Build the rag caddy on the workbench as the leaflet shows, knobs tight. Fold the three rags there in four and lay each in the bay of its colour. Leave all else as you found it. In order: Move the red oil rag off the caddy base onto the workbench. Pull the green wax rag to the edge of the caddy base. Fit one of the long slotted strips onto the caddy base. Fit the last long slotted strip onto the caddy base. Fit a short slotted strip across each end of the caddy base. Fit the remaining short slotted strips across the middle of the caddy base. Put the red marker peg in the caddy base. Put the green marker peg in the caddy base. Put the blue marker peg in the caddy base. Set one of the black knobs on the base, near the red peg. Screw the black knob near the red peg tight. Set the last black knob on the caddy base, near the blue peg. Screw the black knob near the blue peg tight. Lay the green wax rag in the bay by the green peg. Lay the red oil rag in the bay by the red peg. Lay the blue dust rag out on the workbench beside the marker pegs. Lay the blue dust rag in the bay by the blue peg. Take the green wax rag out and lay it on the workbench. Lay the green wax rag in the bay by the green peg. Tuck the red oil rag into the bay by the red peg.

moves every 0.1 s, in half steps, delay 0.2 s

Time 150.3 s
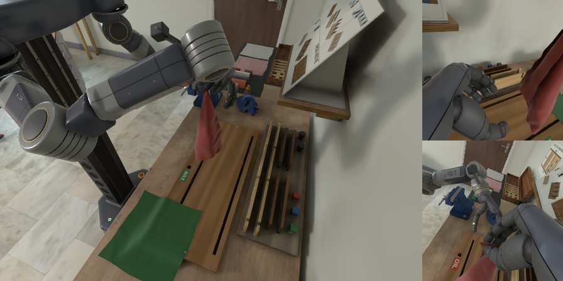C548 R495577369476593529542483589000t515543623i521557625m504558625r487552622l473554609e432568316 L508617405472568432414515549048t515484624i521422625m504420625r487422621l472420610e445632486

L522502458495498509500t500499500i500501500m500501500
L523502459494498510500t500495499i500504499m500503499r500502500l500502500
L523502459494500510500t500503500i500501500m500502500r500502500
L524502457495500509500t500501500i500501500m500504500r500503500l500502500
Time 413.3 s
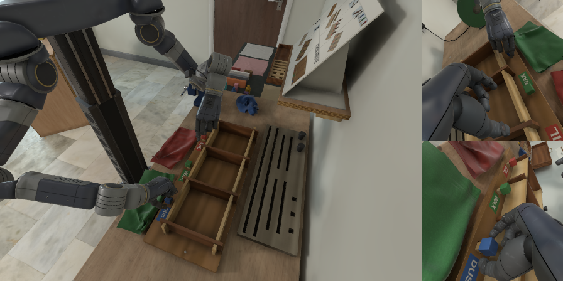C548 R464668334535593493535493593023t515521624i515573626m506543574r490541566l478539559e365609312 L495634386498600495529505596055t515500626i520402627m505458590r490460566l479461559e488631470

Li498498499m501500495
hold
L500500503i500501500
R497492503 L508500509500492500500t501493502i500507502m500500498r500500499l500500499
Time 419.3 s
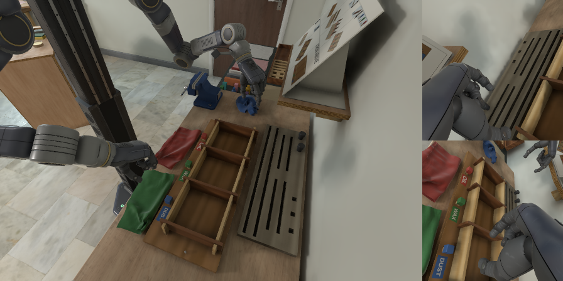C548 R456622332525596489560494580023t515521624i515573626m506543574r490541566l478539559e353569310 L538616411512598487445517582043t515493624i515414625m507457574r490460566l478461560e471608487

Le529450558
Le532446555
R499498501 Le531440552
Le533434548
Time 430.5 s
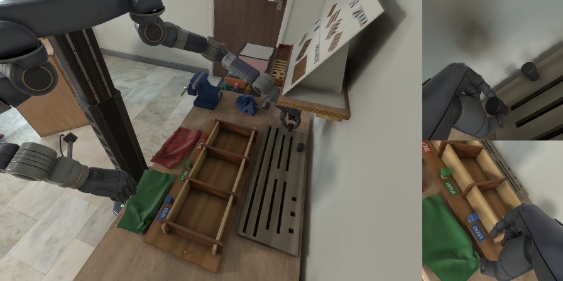C548 R437639324505600501598495517023t515521624i515573626m506543574r490541566l478539559e332586319 L588658422524597492409525533013t515473624i515434625m507455563r490458556l478458551e500606494

L443482516502500507500e479494532
L443482516e479496530
L441482515502500504500
L441482515502500507500
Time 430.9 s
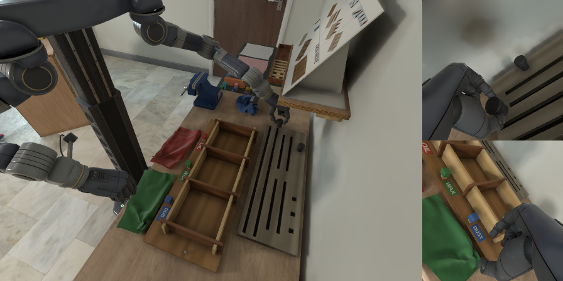C548 R437639324505600501598495517023t515521624i515573626m506543574r490541566l478539559e332586319 L575655425521598492408522533013t515473624i515434625m507455563r490458556l478458551e494606502

L443484513
L443486513503502505500
L440492513503500505500
L438496512502500504500e473502521
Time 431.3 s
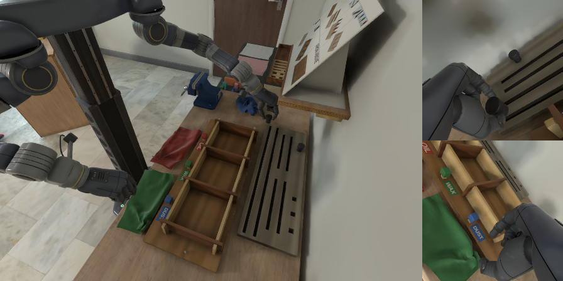C548 R437639324505600501598495517023t515521624i515573626m506543574r490541566l478539559e332586319 L562651428517598494408519534013t515473624i515434625m507455563r490458556l478458551e488607508

L438500509502500504500e474502520
L438502509502500504500
L438502509500500506500
L438502509
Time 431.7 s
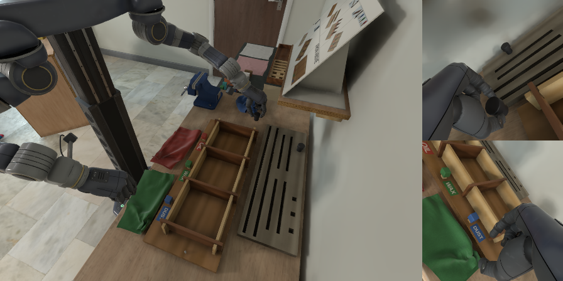C548 R437639324505600501598495517023t515521624i515573626m506543574r490541566l478539559e332586319 L549651430515599495407516534013t515473624i515434625m507455563r490458556l478458551e481609512

L440506508502500504500
L445514507e472506513
L458532505t499486496r500499499e472512507
L473546503
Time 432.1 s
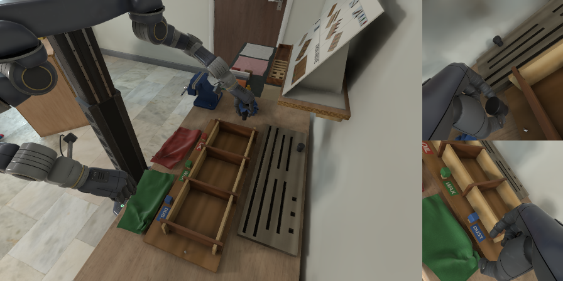C548 R437639324505600501598495517023t515521624i515573626m506543574r490541566l478539559e332586319 L536653432512599495407513533013t515473624i515434625m507455563r490458556l478458551e473611515

L487542499
L494530500501502501500
L499516501t502486496
hold
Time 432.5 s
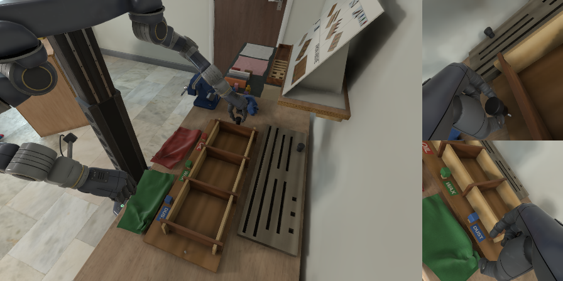C548 R437639324505600501598495517023t515521624i515573626m506543574r490541566l478539559e332586319 L532662432512599496407512534013t513473624i515434625m507455563r490457556l478458551e469615515

hold
hold
hold
hold
hold
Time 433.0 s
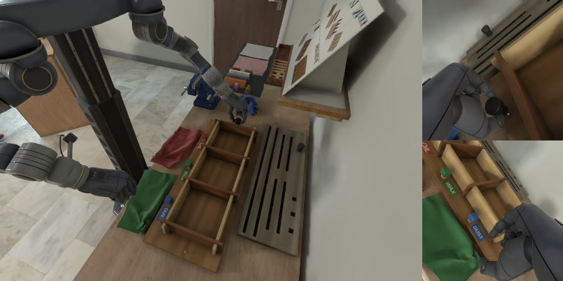C548 R437639324505600501598495517023t515521624i515573626m506543574r490541566l478539559e332586319 L533662432511599496407512534013t514473624i515434625m507455563r490457556l478458551e469615515

L500498503
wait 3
L500500500
hold
L497502500
L497504500
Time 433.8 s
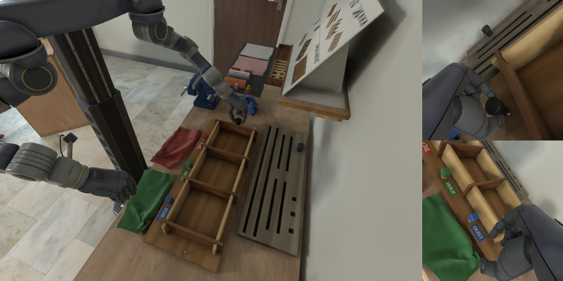C548 R437639324505600501598495517023t515521624i515573626m506543574r490541566l478539559e332586319 L533662432511599496407512534013t514473624i515434625m507455563r490457556l478458551e469615515

L497504500
hold
L499502501
L499504501
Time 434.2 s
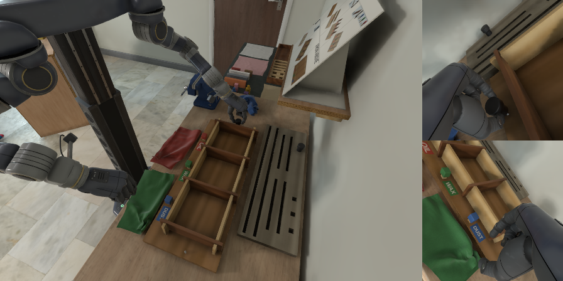C548 R437639324505600501598495517023t515521624i515573626m506543574r490541566l478539559e332586319 L533663431511599496407512534013t514473624i515434625m507455563r490457556l478458551e468615515

L499504501
L499504501
L499504501
Lt502485496i502513496
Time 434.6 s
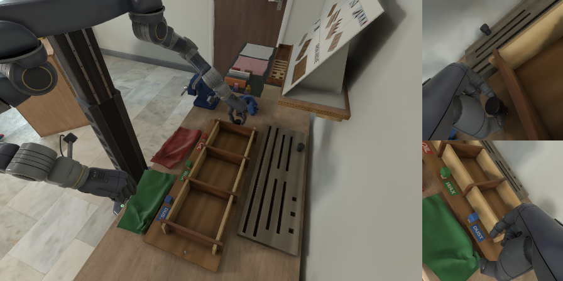C548 R437639324505600501598495517023t515521624i515573626m506543574r490541566l478539559e332586319 L533664432511599496407512534013t514473624i515434625m507455563r490457556l478458551e468616514

L499502501
L499504501
L499504501
L499504501
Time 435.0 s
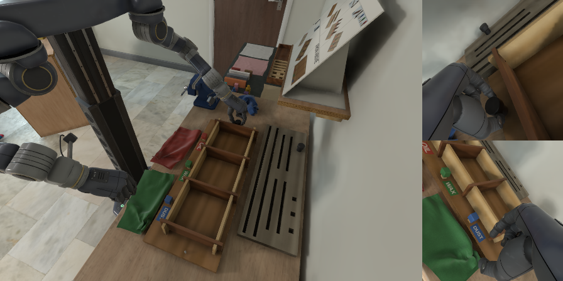C548 R437639324505600501598495517023t515521624i515573626m506543574r490541566l478539559e332586319 L533665432511599496407512534013t515473624i515434625m507455563r490457556l478458551e468616514

L499504501
L499504501
hold
L499502501
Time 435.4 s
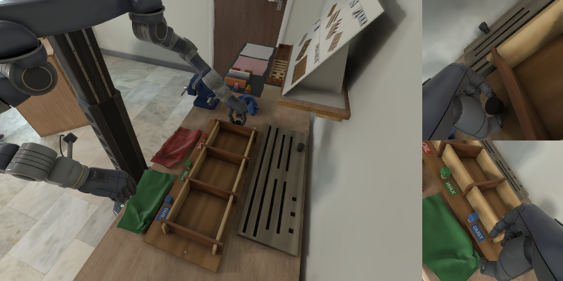C548 R437639324505600501598495517023t515521624i515573626m506543574r490541566l478539559e332586319 L533666432511599496407512534013t515473624i515434625m507455563r490457556l478458551e468616514

L497502500
hold
L499502501
hold
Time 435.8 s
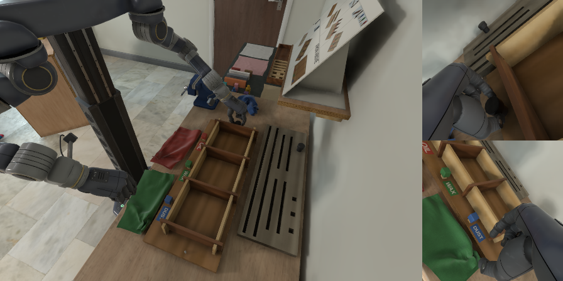C548 R437639324505600501598495517023t515521624i515573626m506543574r490541566l478539559e332586319 L533667432511599496407512534013t515472624i515433625m507455563r490457556l478458551e467617514

L499498501
hold
L500500500
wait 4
L500500500499498499500t502490498i502510498
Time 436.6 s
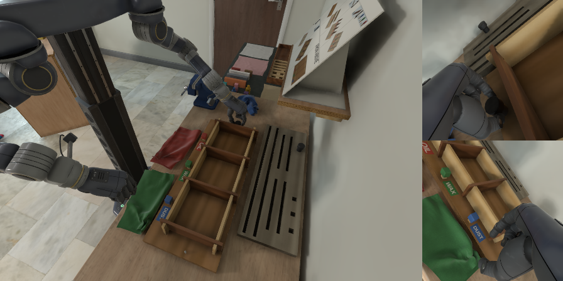C548 R437639324505600501598495517023t515521624i515573626m506543574r490541566l478539559e332586319 L533667432511599496407512534013t514472624i515433625m507455563r490457556l478458551e467617514

Lt501496499i501503499
Lt500501500i500499500
Lt500502500i500498500
L499500501499500501500t500500499i500499500
L500500503502500504500t500501500i500498500
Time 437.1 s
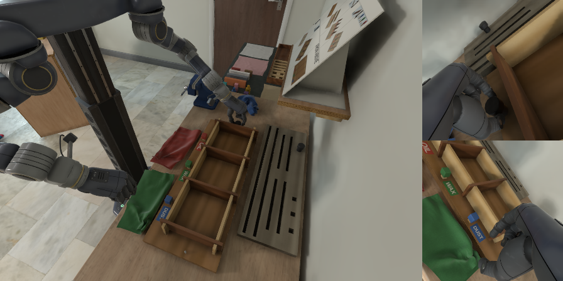C548 R437639324505600501598495517023t515521624i515573626m506543574r490541566l478539559e332586319 L533667432512599496407512533015t514474624i515432625m507455563r490457556l478458551e467617514

L501498501502500507500t500502500i499497500
L501498501503500511500t500502500
L500498500503500511500i500499500
L500498500503500508500t501501500m500501505r500501502l501502502
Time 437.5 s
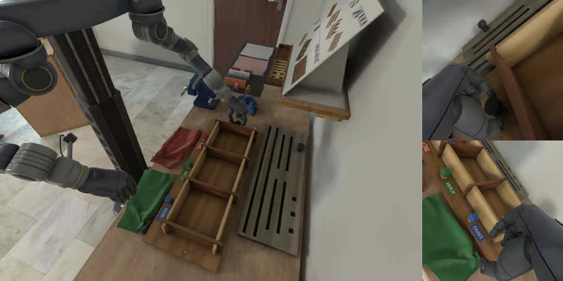C548 R437639324505600501598495517023t515521624i515573626m506543574r490541566l478539559e332586319 L533667431507600497406508534019t514476624i514429625m507455563r490457556l478458551e470615514

L500498500503500505500i501499500m500501506r500502506l500502505
L499498501502500504500t500501501m500500506r500501505l500501504
Lm500500506r500501503l500501503
Lt500501500m500500505r500502503l500500502
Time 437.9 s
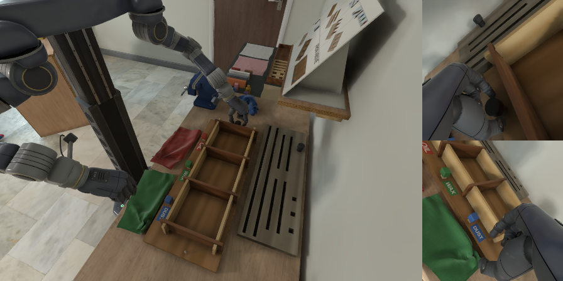C548 R437639324505600501598495517023t515521624i515573626m506543574r490541566l478539559e332586319 L533667431501600499406501534020t515477624i515428625m507456568r490459560l478460555e474614513

Lr500502503
Lr500500502l501500502
Lm500500501r500500502l501501502
L497500500l500500502
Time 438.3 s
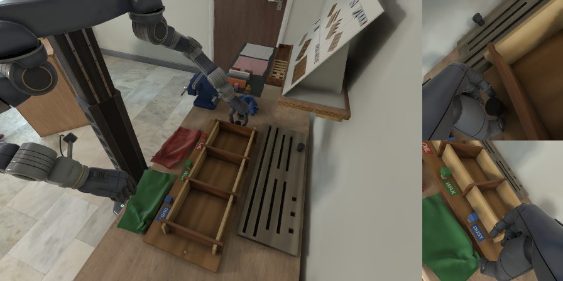C548 R437639324505600501598495517023t515521624i515573626m506543574r490541566l478539559e332586319 L533666432501600499406501534021t515479624i515428625m507456573r490460564l479461558e474614513

L497502500r500500502
Ll500500501
Lr500499501
hold
L499498501
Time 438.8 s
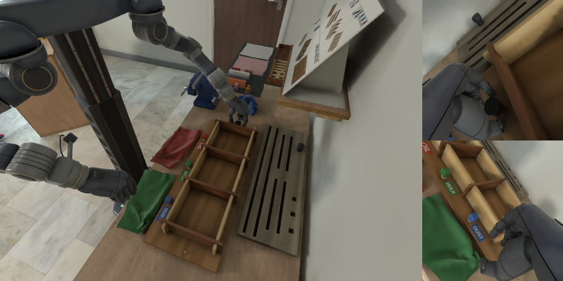C548 R437639324505600501598495517023t515521624i515573626m506543574r490541566l478539559e332586319 L533667431501600499406501534021t515479624i515428625m507457574r490460566l479461560e474614513

Lt501496500i500504500
hold
Lt500496500i500504500
Lt500497500i500504500
Lt500497500i500504500
Lt500501500i500501500
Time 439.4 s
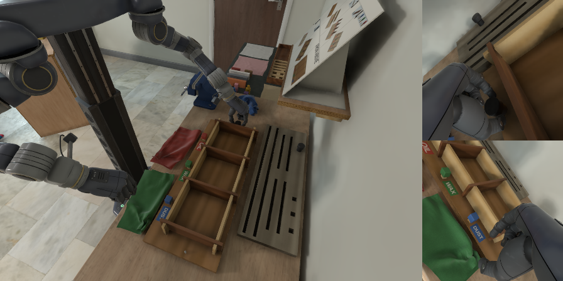C548 R437639324505600501598495517023t515521624i515573626m506543574r490541566l478539559e332586319 L533667431501600499406501534015t515474624i515432625m507457574r490460566l479461560e474614513

Lt500497499i500504499m500500499r500500499l500500499
Lt500492498i501508498m500500497r500500497l501500497
Lt500489498i501511497
Lm500500497r500500497l501499497
Lt500489498m500500497r500500497
Lt501490498m500500497l500500498
Li502511497m500500497r499500497l500500498
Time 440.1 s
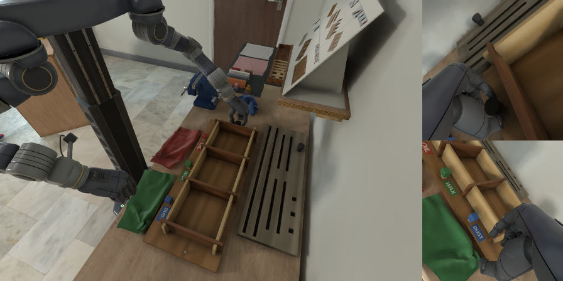C548 R437639324505600501598495517023t515521624i515573626m506543574r490541566l478539559e332586319 L533667431501600499406501534013t515473624i515434625m507456570r491460563l479460556e474614513

Lm500500497l500500498
Lm500500497r500500497l500499498
hold
Lm500499497r500499498l500499498
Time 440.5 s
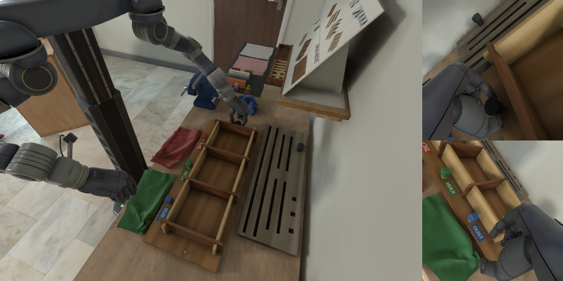C548 R437639324505600501598495517023t515521624i515573626m506543574r490541566l478539559e332586319 L533667431501600499406501534013t516473624i516434625m507456566r490460559l479460554e474614513

hold
hold
Lr500499499l500499499
hold
hold
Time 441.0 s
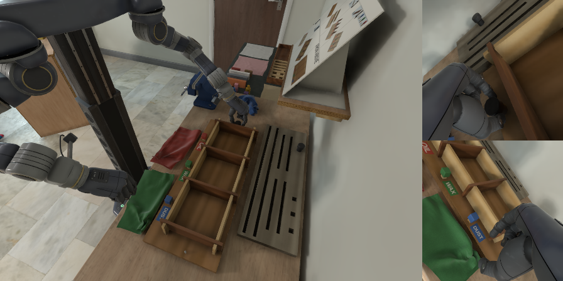C548 R437639324505600501598495517023t515521624i515573626m506543574r490541566l478539559e332586319 L533667431501600499406501534013t515473624i516434625m507455563r490458556l478458551e474614513

Lt500490497r499498499
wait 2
Lt501494499i501506499m500500501r500501501l500500501
Lt500504500i500496500m500500502r501501502l500501502
Lt500505500i500495500m500500503r501501503
Li499496500m500500503l501501502
Lt501502500r500501502
Lt502500500m500500502
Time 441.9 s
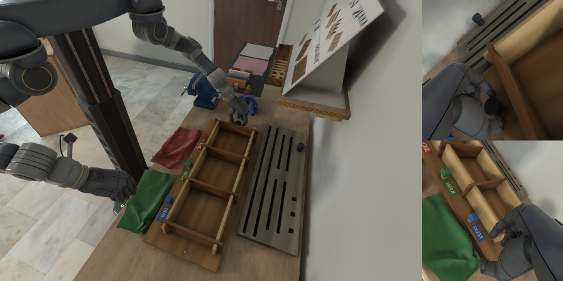C548 R437639324505600501598495517023t515521624i515573626m506543574r490541566l478539559e332586319 L533667431501600499406501534020t515477624i515429625m507455566r491458559l478459553e474614513

Lt502499500i500502500r500500502l500500501
Lt501494499i500506499
Lt500488498i501512498m500500501l500500501
Lt500484497i502515497
Lt497487498i502514497m500500501
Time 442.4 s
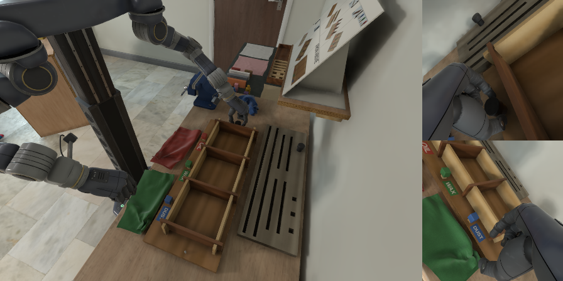C548 R437639324505600501598495517023t515521624i515573626m506543574r490541566l478539559e332586319 L533667431501600499406501534014t517473623i515433625m507456568r491459561l478459554e474614513

Lt496488498i503513497l500500501
Lt496487497i504514496m500500501r500501501
Lt496486497i505514496
Lt496485497i505515496
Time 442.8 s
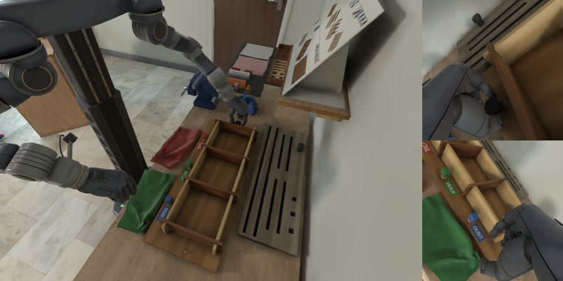C548 R437639324505600501598495517023t515521624i515573626m506543574r490541566l478539559e332586319 L533667431501600499406501534012t514472624i517434625m507456569r491459561l478459555e474614513

Lt496484497i504515496
Lt497482497i502515496
Li500515496
Lt502482497i499514496
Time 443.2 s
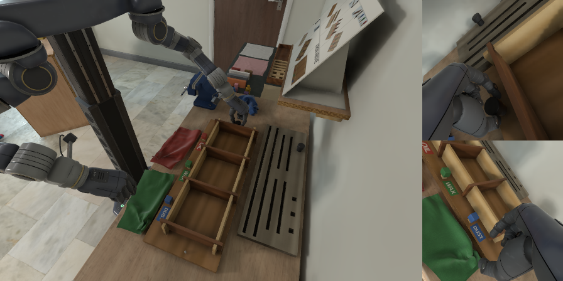C548 R437639324505600501598495517023t515521624i515573626m506543574r490541566l478539559e332586319 L533667431501600499406501534009t505471624i526438625m507456569r491459562l478459556e474614513

Lt496497500i504501500
Lt495500500i505497500
Lt496501500i504496500
Lt501504500i499493500
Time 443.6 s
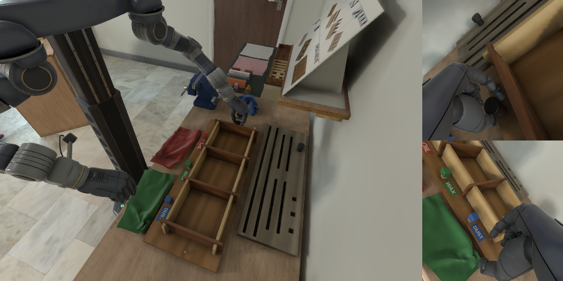C548 R437639324505600501598495517023t515521624i515573626m506543574r490541566l478539559e332586319 L533667431501600499406501533006t499469624i531440625m507456569r491459562l478459556e474614513

Lt510507500i491492500
Lt517508500i485492500
Lt516506499i485495500
Lt510499499i492502500
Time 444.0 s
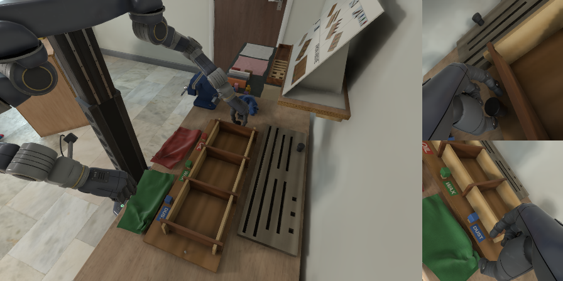C548 R437639324505600501598495517023t515521624i515573626m506543574r490541566l478539559e332586319 L533667432501600499406501534016t507475625i523431625m507456569r491459562l478459556e474614513

Lt504491499i498510499
L499500501t501485497i501515497
Lt497486497i502514497
hold
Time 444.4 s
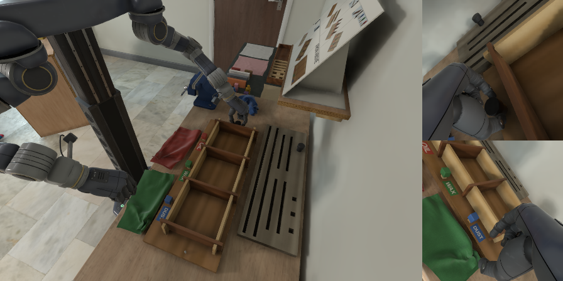C548 R437639324505600501598495517023t515521624i515573626m506543574r490541566l478539559e332586319 L533667431501600499406501534013t517473624i515434625m507456569r491459562l478459556e474614513

Lt497487497i504514496
Lt496486497i504514496
Lt496485497i505515496
Lt496484497i504515496
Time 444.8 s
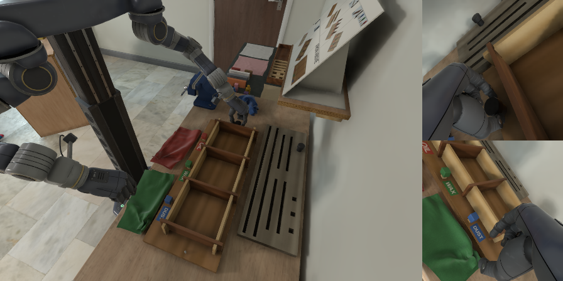C548 R437639324505600501598495517023t515521624i515573626m506543574r490541566l478539559e332586319 L533667431501600499406501534012t514472624i517434625m507456569r491459562l478459556e474614513

Lt497483497i504516496
Lt499482497
Lt501482498i500515496
Lt496496500i503502500
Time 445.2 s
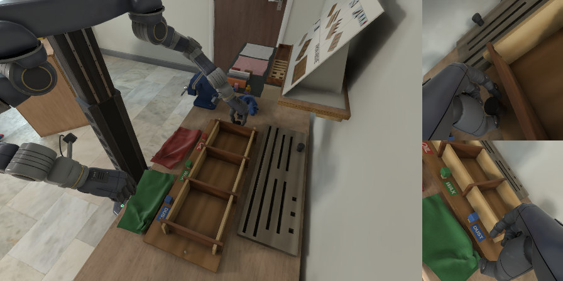C548 R437639324505600501598495517023t515521624i515573626m506543574r490541566l478539559e332586319 L533667431501600499406501534007t504470624i527439625m507456569r491459562l478459556e474614513

Lt496499500i504499500
Lt496501500i504496500
Lt499503500i501495500
Lt506506499i494492500
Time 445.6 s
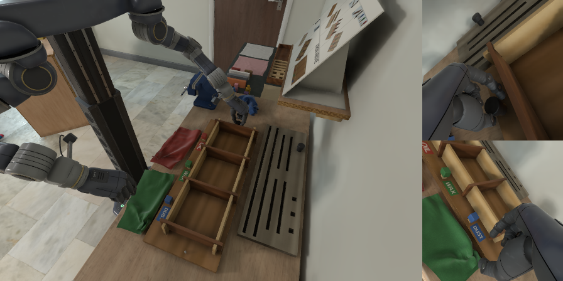C548 R437639324505600501598495517023t515521624i515573626m506543574r490541566l478539559e332586319 L533667432501600499406501533006t498469625i532439625m507456569r491459562l478459556e474614513

Lt514508499i487492500
Lt517507500i484494500
Lt513502500i489499500
Lt506494499i495506499
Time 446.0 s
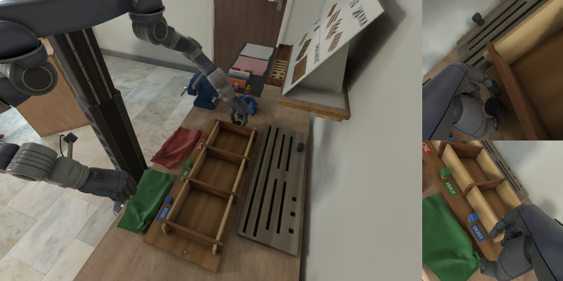C548 R437639324505600501598495517023t515521624i515573626m506543574r490541566l478539559e332586319 L533667432501600499406501534018t511476624i520430625m507456569r491459562l478459556e474614513

Lt502487498i501513498
Lt501485497i502515497
Lt497487497i502514497
Lt496487497i502514497
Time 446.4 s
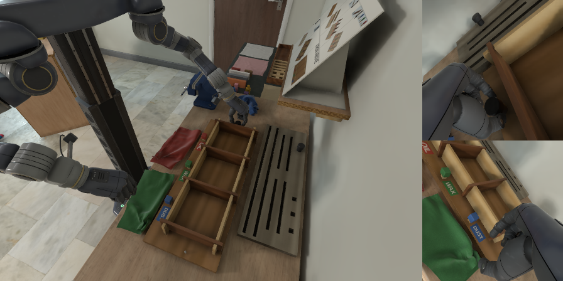C548 R437639324505600501598495517023t515521624i515573626m506543574r490541566l478539559e332586319 L533667431501600499406501534013t517473624i515433625m507456569r491459562l478459556e474614513

Lt496487497i504514496
Lt495486497i505514496
Lt496484497i506515496
Lt496483497i504515496
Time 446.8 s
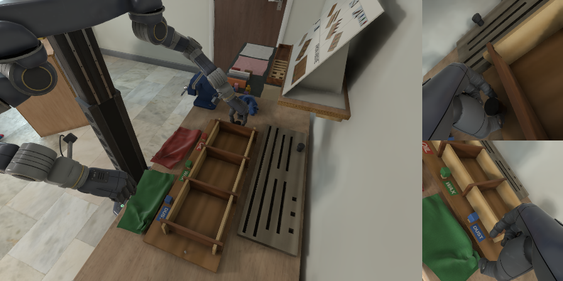C548 R437639324505600501598495517023t515521624i515573626m506543574r490541566l478539559e332586319 L533667431501600499406501534012t512473624i519435625m507456569r491459562l478459556e474614513

Lt498482497i502515496
Lt500482497i500515496
Li499514496
Lt496498500i504500500
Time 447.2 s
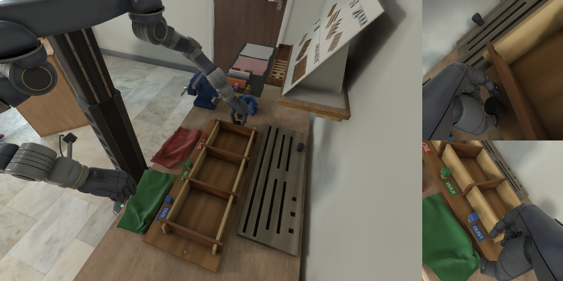C548 R437639324505600501598495517023t515521624i515573626m506543574r490541566l478539559e332586319 L532667431501600499406501534007t503469624i526439625m507456569r491459562l478459556e474614513

Lt496501500i505497500
Lt497502500i504495500
Lt503505500i498493500
Lt511508500i490492500
